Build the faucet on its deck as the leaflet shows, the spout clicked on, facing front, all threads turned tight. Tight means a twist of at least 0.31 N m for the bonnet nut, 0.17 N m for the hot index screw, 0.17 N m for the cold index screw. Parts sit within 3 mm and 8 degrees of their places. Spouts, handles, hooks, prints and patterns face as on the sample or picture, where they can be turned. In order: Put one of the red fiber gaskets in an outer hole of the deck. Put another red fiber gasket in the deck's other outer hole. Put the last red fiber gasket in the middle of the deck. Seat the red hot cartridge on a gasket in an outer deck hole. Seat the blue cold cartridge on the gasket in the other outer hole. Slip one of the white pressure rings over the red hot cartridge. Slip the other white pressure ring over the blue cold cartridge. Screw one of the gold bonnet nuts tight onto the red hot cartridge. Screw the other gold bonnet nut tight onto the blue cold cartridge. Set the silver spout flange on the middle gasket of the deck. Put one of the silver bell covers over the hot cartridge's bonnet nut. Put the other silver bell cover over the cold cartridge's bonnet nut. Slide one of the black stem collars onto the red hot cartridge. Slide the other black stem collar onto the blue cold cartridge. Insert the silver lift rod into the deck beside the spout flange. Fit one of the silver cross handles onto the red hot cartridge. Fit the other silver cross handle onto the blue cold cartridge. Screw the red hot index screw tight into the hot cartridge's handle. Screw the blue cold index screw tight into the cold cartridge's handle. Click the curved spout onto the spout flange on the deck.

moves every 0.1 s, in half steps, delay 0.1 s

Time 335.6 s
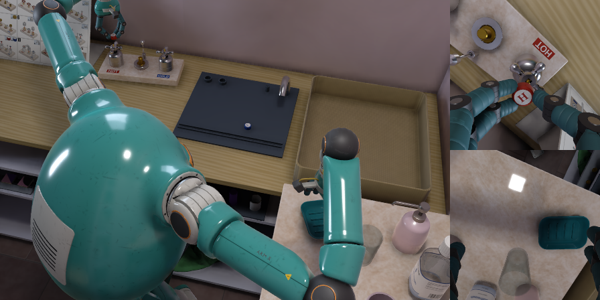C546 R559730418499600500482500598127t500425646i512574647m488574647e549701350 L399752637500600500414500449014t500516645i512484646m488485646e375691567

hold
hold
L496514498
L494524500500498500500
L494518500
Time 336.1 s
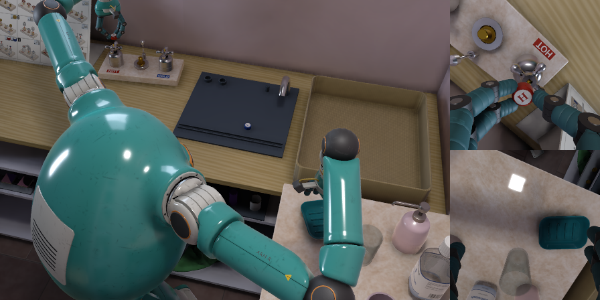C546 R559730418499600500482500598127t500425646i512574647m488574647e549701350 L399754637500600500414500449014t500516645i512484646m488485646e375691567

hold
L500500500
hold
hold
hold
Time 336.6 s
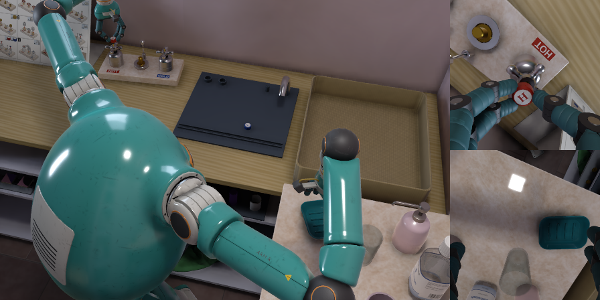C546 R559730418499600500482500598127t500425646i512574647m488574647e549701350 L398755637500600500414500449014t500516645i512484646m488485646e375691567

L497510497
L493518495
L495514496
hold
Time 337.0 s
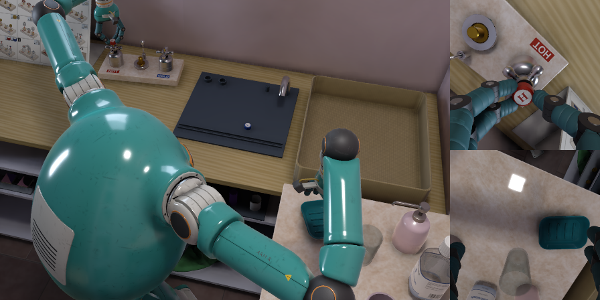C546 R559730418499600500482500598127t500425646i512574647m488574647e549701350 L398758637500600500414500449014t500516645i512484646m488485646e374691566

hold
Li500510496m500509497
hold
L500504500
L500506500
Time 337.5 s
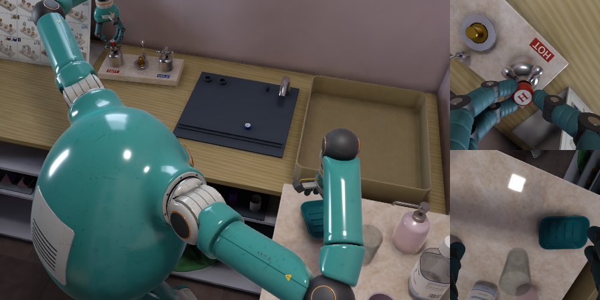C546 R559730418499600500482500598127t500425646i512574647m488574647e549701350 L398758637500600501414500449014t500516645i512484646m488485647e374691566

L500508500
L500508500
L500510500
L498510499
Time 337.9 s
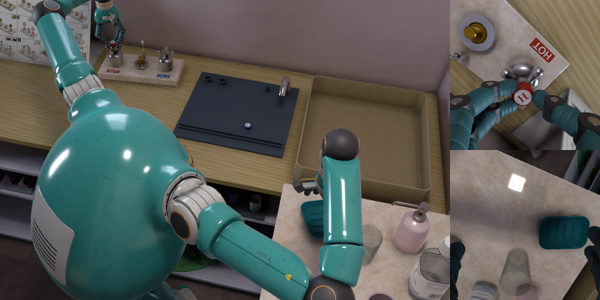C546 R559730418499600500482500598127t500425646i512574647m488574647e549701350 L398759637500600500414500449014t500516645i512484646m488485647e374692566

L498510499
L498512499
hold
L499500502
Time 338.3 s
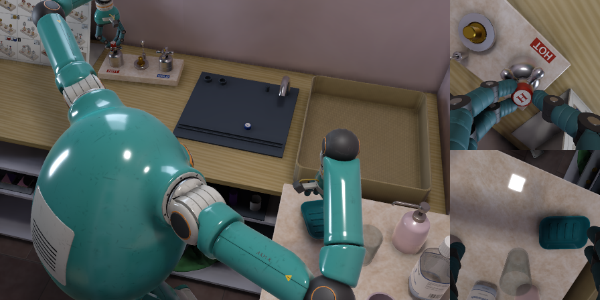C546 R559731418499600500482500598127t500425646i512574647m488574647e549701350 L398760637500600501414501449014t500515645i512484646m488485647e374692566

hold
hold
hold
hold
hold
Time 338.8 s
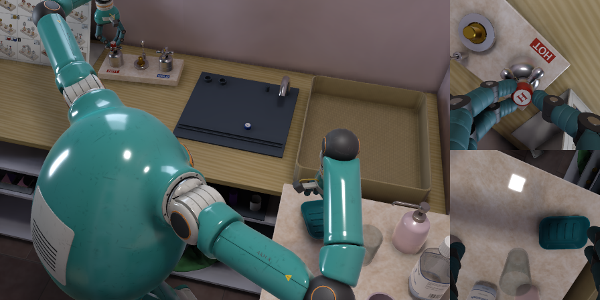C546 R559730418499600500482500598127t500425646i512574647m488574647e549701350 L398760637500600500414500449014t500515645i512483646m488485647e374692566

L499502502500534500500
L499502502500568500500
L499502502500592500500
L499502502500606500500
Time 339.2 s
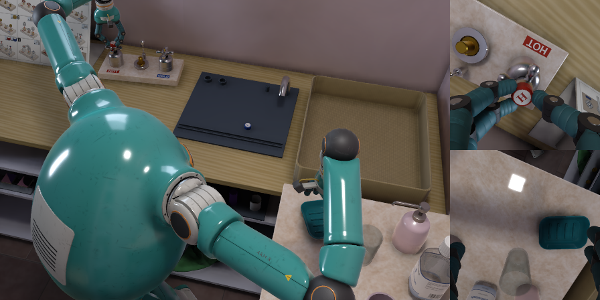C546 R559730418499600500482500598127t500425646i512574647m488574647e549701350 L398760637500600500401500489014t500515645i512483646m488485647e374692567

L499502502500614500500
L499502502500614500500t500489496i500511496m500510497
L502502501501614498500
L502502501501614498500
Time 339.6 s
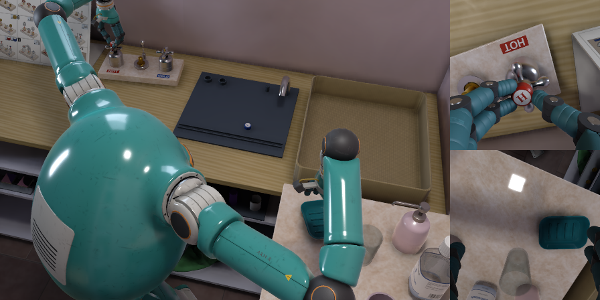C546 R559730418499600500482500598127t500425646i512574647m488574647e549701350 L398760637500600500426500567014t500515645i512484646m488485647e374694567

L500502500500614500500
L500502500502614501500
L500502500502614501500
L500502500500614500500
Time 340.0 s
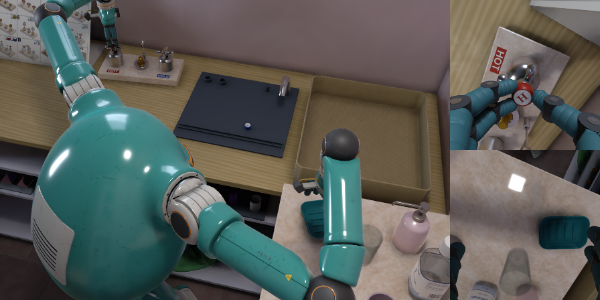C546 R559731418499600500482500598127t500425646i512574647m488574647e549701350 L398760637500600501502499600014t500516645i512484646m488485647e374694567

L500502500500616500500
L498502499501616498500
L499502497500614500500
L498502499502614501500
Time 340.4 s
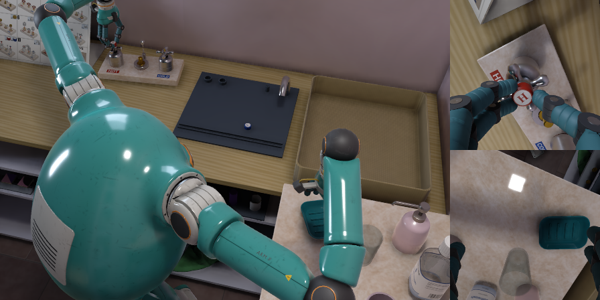C546 R559731418499600500482500598127t500425646i512574647m488574647e549701350 L399760637500600500577500564014t500516645i512484646m488485647e374695567

L498504499502614501500
L496502498500614500500
L496502498500614500500
L496504498501614498500
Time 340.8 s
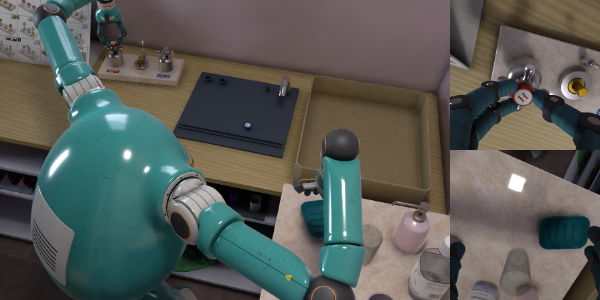C546 R559731418499600500482500598127t500425646i512574647m488574647e549701350 L399760637500600500599500485014t500516645i512485646m488485647e374694567

L496502498501614498500
L496502500502614501500
L496504500502614501500
L496504500500612500500
